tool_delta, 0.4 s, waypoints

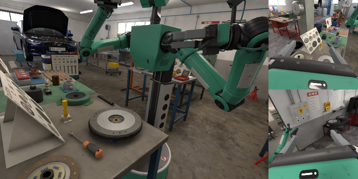R -148 -196 769, 22 7 -97, -98 3 -22, 110. L 127 -18 429, -96 16 22, 25 18 95, 110. Base. Camera 445, 3 33 94, 100 -9 0

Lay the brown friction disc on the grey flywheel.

R500501498500500500500 L501500501500500500500 B517543500
